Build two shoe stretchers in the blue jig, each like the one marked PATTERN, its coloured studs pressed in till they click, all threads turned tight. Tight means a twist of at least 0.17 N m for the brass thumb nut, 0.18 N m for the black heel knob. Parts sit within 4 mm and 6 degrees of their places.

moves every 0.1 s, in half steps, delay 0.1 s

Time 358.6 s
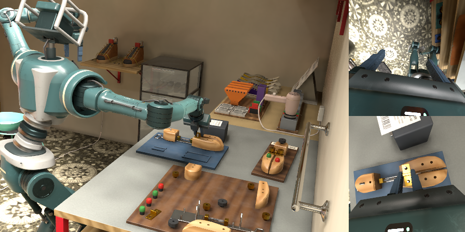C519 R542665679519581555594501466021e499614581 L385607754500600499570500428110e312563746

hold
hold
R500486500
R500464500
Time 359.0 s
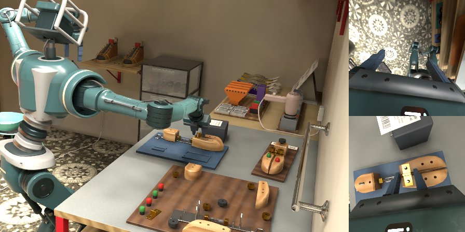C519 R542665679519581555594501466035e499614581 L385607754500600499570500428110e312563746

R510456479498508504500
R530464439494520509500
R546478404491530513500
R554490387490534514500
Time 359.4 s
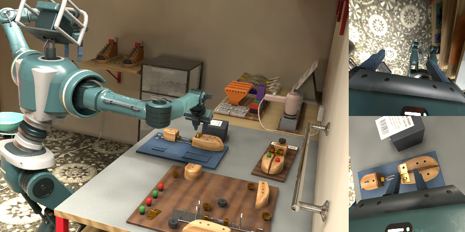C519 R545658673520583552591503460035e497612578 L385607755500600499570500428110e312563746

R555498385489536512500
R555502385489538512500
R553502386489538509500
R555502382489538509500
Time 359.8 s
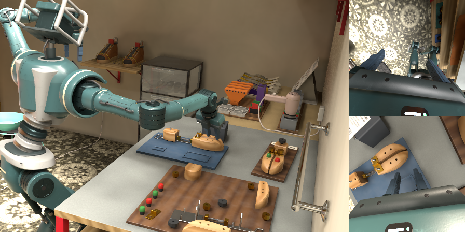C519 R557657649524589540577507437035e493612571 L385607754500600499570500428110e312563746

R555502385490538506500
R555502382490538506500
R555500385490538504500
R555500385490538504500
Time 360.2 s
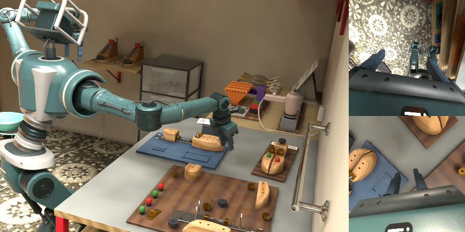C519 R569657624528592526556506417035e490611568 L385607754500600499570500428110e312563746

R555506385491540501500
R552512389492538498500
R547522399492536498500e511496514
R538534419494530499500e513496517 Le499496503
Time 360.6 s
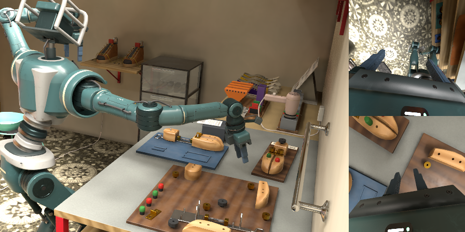C519 R581659599532594511530501405035e491612570 L385607754500600499570500428110e311563746

R527542445497524499500
R515540471501516497500
R505528490501510497500
hold
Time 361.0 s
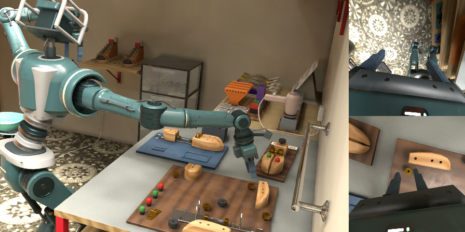C519 R587666586534594504512500401035e494612573 L385608754500600499570500428110e311563747

R501502502
hold
hold
hold
R500522500501498502500
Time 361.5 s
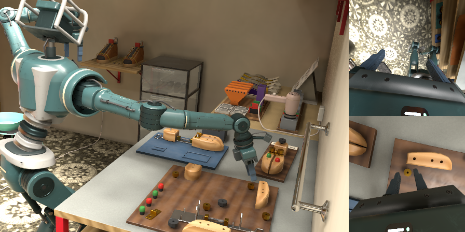C519 R587668586534594503510500400035e494612573 L385607754500600499570500428110e311563747

R500544500
R500548500500498500500
R500538500
R500522500
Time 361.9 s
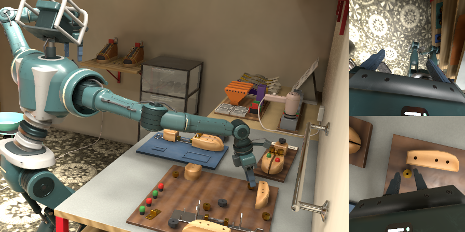C519 R587675586534594504511500401035e494613574 L385607754500600499570500428110e311563747

hold
hold
R500500500
R500500500500500500483
hold
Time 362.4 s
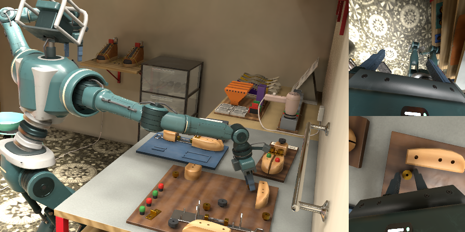C519 R587678586534594504511500401035e494614574 L385607754500600499570500428110e311563747

hold
hold
R500496500
R498476501498498501500
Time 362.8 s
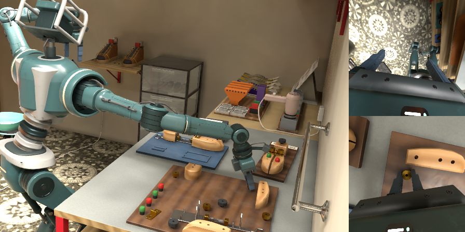C519 R587678586534594504511500401023e494614574 L385607754500600499570500428110e311563747

R497452507498494501500
R489426524498490501500
R479414544498484501500
R463426573498480501500
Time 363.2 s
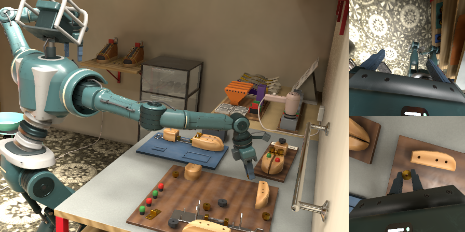C519 R585666590533594505517499401023e493612573 L385607754500600499570500428110e311563747

R450450596499480503500
R443474612501478502500
R443490615501478502500
R441500616501478502500
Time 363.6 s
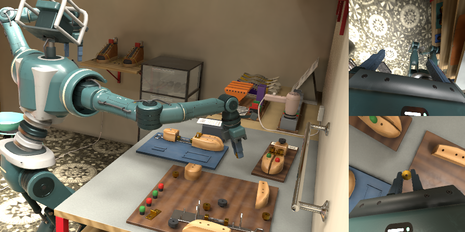C519 R574656610532594509532498405023e491610569 L385607754500600499570500428110e311563747

R441502616502478503500
R441502616504478502500
R441500616503478501500e519496526 Le500502500
R441500616503478501500e520494535
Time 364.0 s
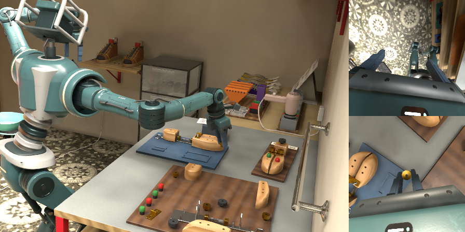C519 R562657635529595515547500412023e493611572 L385607754500600499570500428110e311563747

R443498615503478501500e524494542
R442502613503480501500
R443500612502480499500
R449500599502480499500
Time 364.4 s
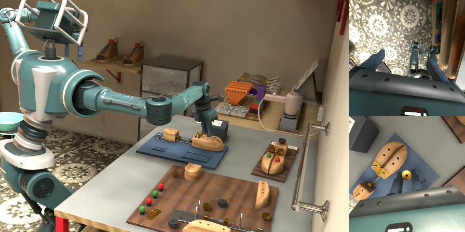C519 R549656659526594520560501420023e498610580 L385607754500600499570500428110e312563747

R458502583502484499500
R474510552503490501500
R487516525
R495512508
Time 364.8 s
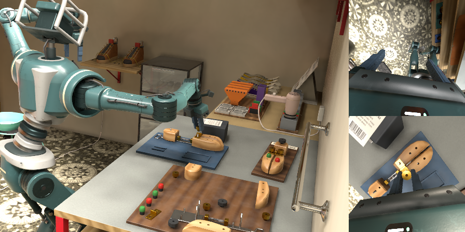C519 R541658674524594524568501427023e502610589 L385607754500600499570500428110e312563747

hold
R500500500
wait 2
R502506499
R502512499
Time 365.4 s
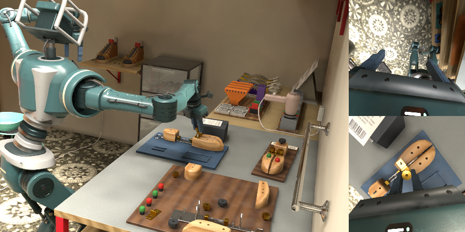C519 R541659674524594524568502427023e503610590 L385607754500600499570500428110e311563747

R502520499
R502522499
R500516500
R500506500
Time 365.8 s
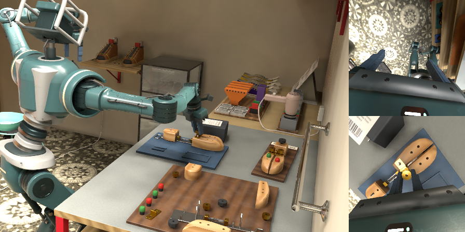C519 R541663674524594524568502426023e503611590 L385607754500600499570500428110e312563747

hold
hold
R500502500500498500510
R500502500500498500507
hold
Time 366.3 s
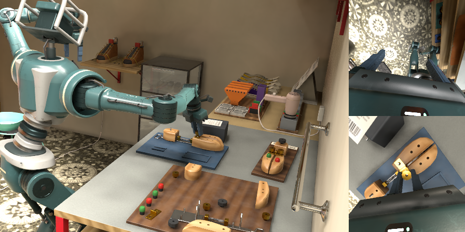C519 R541663674524594524568502427025e503612590 L385607754500600499570500428110e312563747

hold
R500498500495502503500
R500498500487502513500
R500496500481500519500
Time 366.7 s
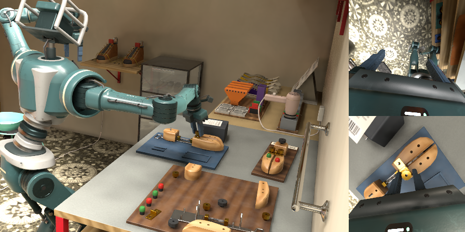C519 R541664674523595523568501427030e503612590 L385607754500600499570500428110e312563747

R499496498479500523500e512486549
R497496499479500523500
R497496499479500523500
R497496499482476516500
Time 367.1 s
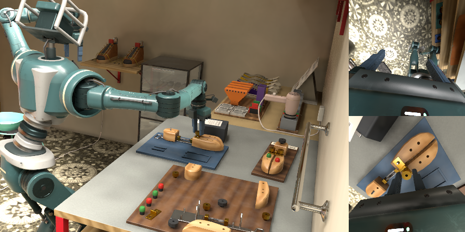C519 R541663674508599509568501426030e506609600 L385607754500600499570500428110e311563747

R500498500490432506500
R500498500497402502500
R500500500500394500500
R500500500500390500500
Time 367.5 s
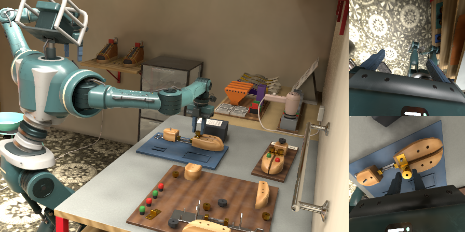C519 R541662674500600501592501460030e507609606 L385607754500600499570500428110e311563747

R500500500500390500500
R500500500500392500500
R500502500500392500500e498492497
R500502500500390500500
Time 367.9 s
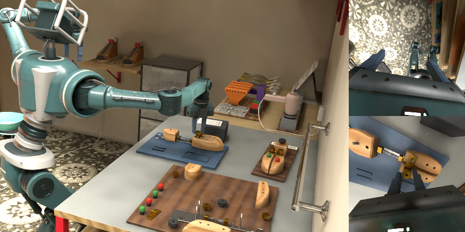C519 R541662674500600501593500538030e507610606 L385607754500600499570500428110e311563747

R500498500500390500500
R500500500500392500500
R500500500500392500500
R500500500500392500500
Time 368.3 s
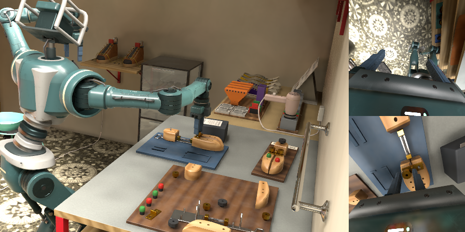C519 R541662674500600501537499593030e507609606 L385607754500600499570500428110e312563747

R500500500500390500500
R502500499500392500500
R502500499500390500500
R500500500498416501500
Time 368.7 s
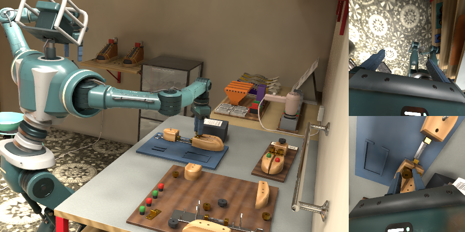C519 R541662674500600501459499591030e507610606 L385607754500600499570500428110e312563747

R500500500498458501500
R500500500500488500500
hold
hold
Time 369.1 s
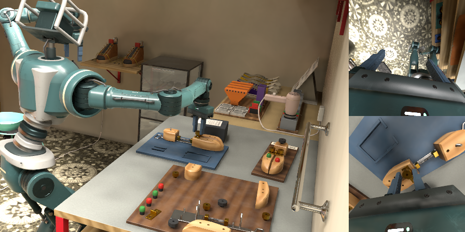C519 R541662674500600501428499569030e507610606 L385607754500600499570500428110e312563747

R500500500500500500489
hold
hold
hold
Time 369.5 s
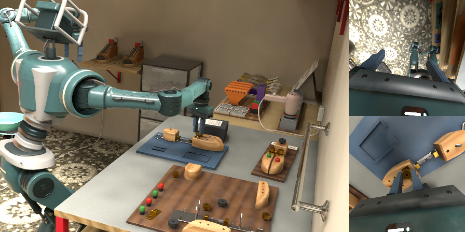C519 R541662674500600501427499569023e507610606 L385607754500600499570500428110e312563747

R500500500500524500500
R500500500500568500500e499496498
R500500500500598500500
R500500500500608500500
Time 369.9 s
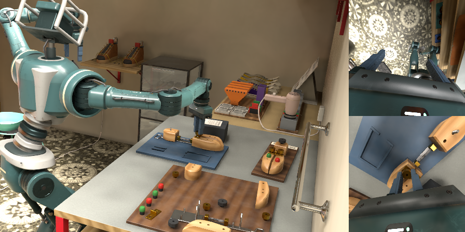C519 R541662674500600501453499588023e507610606 L385607754500600499570500428110e312563747

R500500500500610500500
R500500500500610500500
R500500500500610500500e499494498
R500500500500610500500
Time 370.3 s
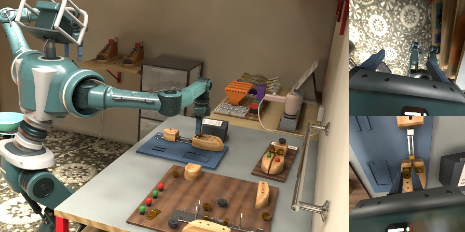C519 R541662674500600501532499595023e507610606 L385607754500600499570500428110e311563747

R500500500500610500500
R500500500500610500500
R498500501500612500500
R498500501500610500500
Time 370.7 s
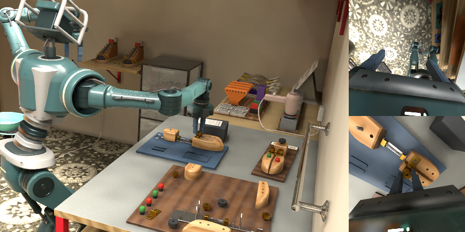C519 R541662674500600501591500542023e507610606 L385607754500600499570500428110e311563747

R498500501500608500500e500494500 Le500502500
R498500501500610500500
R498500501500610500500
R498500501500610500500
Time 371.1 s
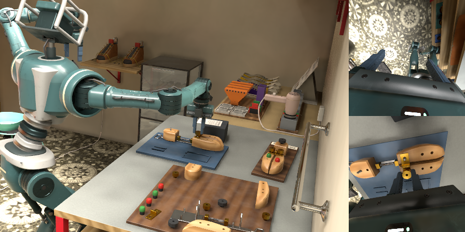C519 R541662674500600501593501463023e507609606 L385607754500600499570500428110e311563747

R498500501500610500500
R498500501500610500500
R500500500500610500500e500494504
R500500500500610500500
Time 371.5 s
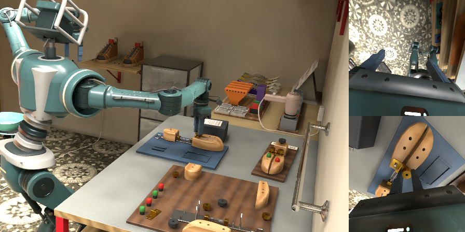C519 R541662674500600501537501407023e507610606 L385607754500600499570500428110e311563747

R500500500500610500500
R500500500500610500500
R501500502500610500500
R500500500500610500500
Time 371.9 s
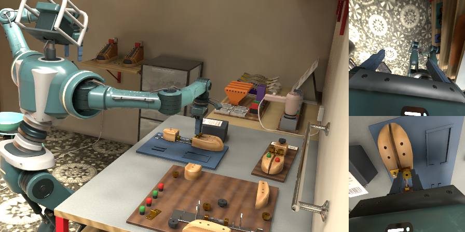C519 R541663674500600501459501409023e507609606 L385607754500600499570500428110e312564747

R500500500500610500500
R500500500500612500500e500494500
R500500500500612500500
R500500500500612500500
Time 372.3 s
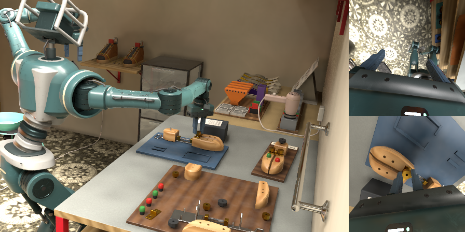C519 R541663674500600501405500468023e507609606 L385607754500600499570500428110e312563747

R500500500500586500500
R500500500500542500500
hold
hold
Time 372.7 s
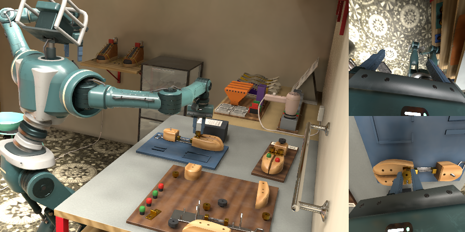C519 R541663674500600501401500516023e507609606 L385607754500600499570500428110e312563747

R500500500500452500510
R500500500500404500507
R500500500500382500500
R500500500500382500500e499496498
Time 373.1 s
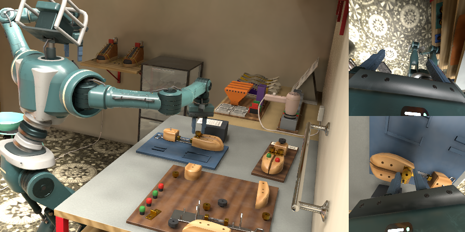C519 R541663674500600501404500471030e507609606 L385607754500600499570500428110e312563747

R500500500500382500500
R500498500500382500500
R500500500500382500500
R500500500500380500500
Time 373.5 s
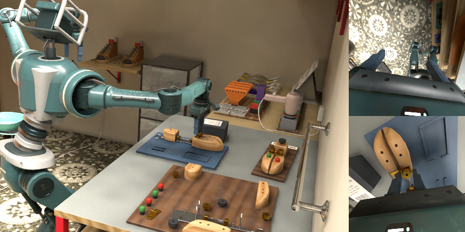C519 R541662674500600501461501408030e507609606 L385607754500600499570500428110e311563747

R500500500500382500500
R500500500500382500500
R500500500500380500500e499496498
R500500500500382500500
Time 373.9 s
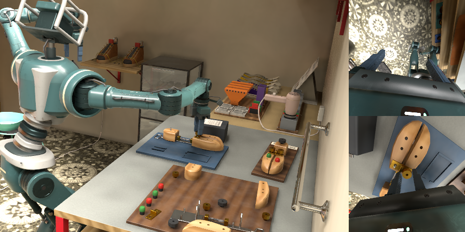C519 R541662674500600501545501411030e507610606 L385607754500600499570500428110e311563747

R500500500500380500500
R500500500500380500500
R500500500500382500500
R500500500500380500500
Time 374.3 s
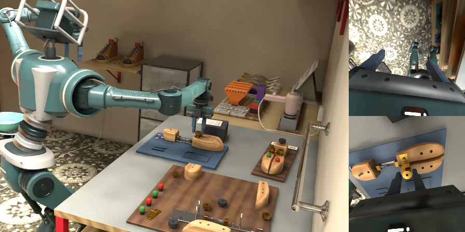C519 R541662674500600501598500478030e507609606 L385607754500600499570500428110e311563747

R500500500500382500500
R500500500500382500500e499496498
R500500500500380500500
R500500500500380500500
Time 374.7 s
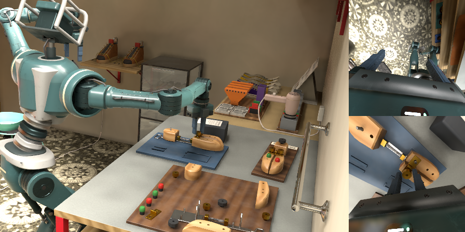C519 R541662674500600501579499561030e507610606 L385607754500600499570500428110e311563747

R500500500500382500500
R500500500500380500500
R500500500498380501500
R500500500498382501500
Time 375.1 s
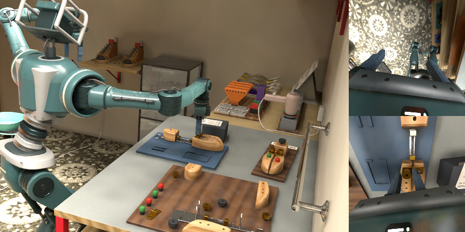C519 R541662674500600501503499600030e507610606 L385607754500600499570500428110e311563747

R500500500500382500500e499496498
R500500500500390500500
R500500500500428500500
hold
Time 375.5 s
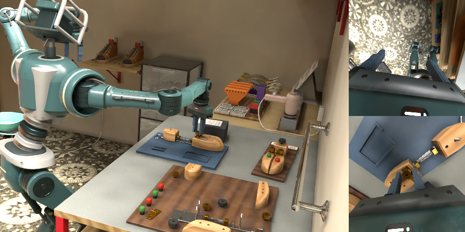C519 R541662674500600501430499571030e507610606 L385607754500600499570500428110e311563747

R500500500500496500500
hold
hold
R500500500500500500489
hold
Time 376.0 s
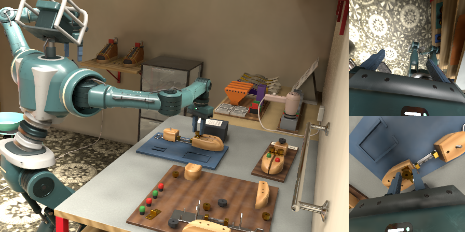C519 R541663674500600501426499568029e507610606 L385607754500600499570500428110e311563747

hold
hold
R500500500500508500500
R500500500500546500500
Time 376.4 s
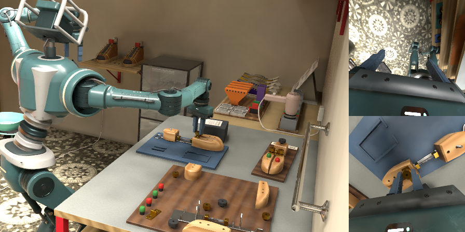C519 R541663674500600501427499568024e507610606 L385607754500600499570500428110e311563747

R500500500500586500500
R500500500500606500500
R500500500500610500500e500494500 Le500502500
R500500500500610500500
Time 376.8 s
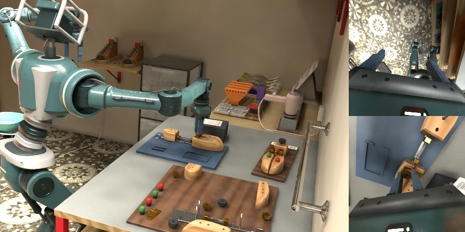C519 R541663674500600501480499598023e507610606 L385607754500600499570500428110e311563747

R500500500500612500500
R500500500500612500500
R500500500500610500500
R500500500500610500500
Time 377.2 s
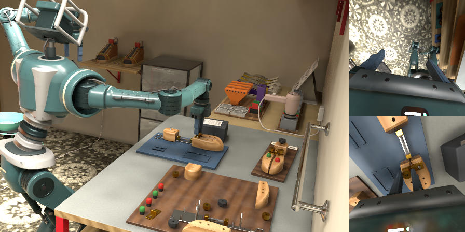C519 R541663674500600501557500582023e507610606 L385607754500600499570500428110e311563747

R500500500500612500500
R500500500500612500500e500494500 Le500502500
R500500500500610500500
R500500500500610500500
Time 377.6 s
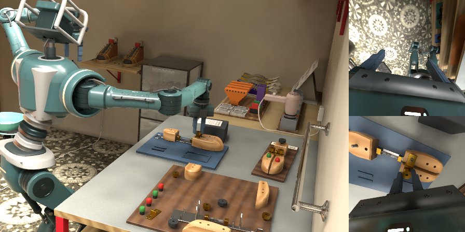C519 R541663674499600501599500514023e507609606 L385607754500600499570500428110e311563747

R500500500500612500500
R500500500500610500500
R500500500500610500500
R500500500500610500500e499496498
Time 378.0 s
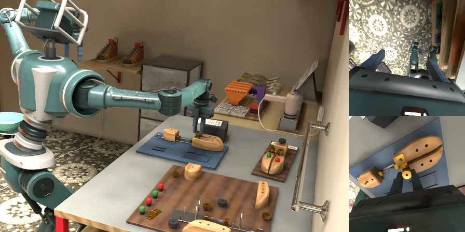C519 R541663674500600501578501438023e507610606 L385607754500600499570500428110e311563747

R500500500500610500500
R500500500500612500500
R500500500500612500500
R500500500500610500500
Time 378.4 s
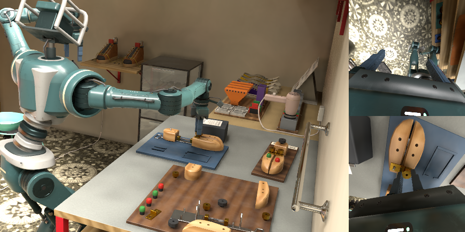C519 R541663674500600501508501400023e507609606 L385607754500600499570500428110e312563747

R500500500500610500500e500496500
R500500500500612500500
R500500500500610500500
R500500500500610500500
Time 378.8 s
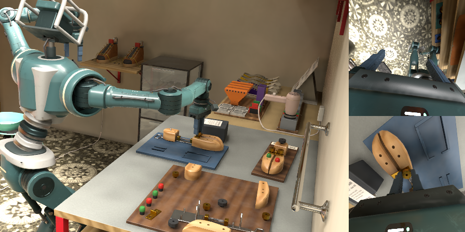C519 R541663674500600501433501426023e507609606 L385607754500600499570500428110e311563747

R500500500500612500500e501494502 Le500502500
R500500500500610500500
R500500500500604500500
R500500500500566500500
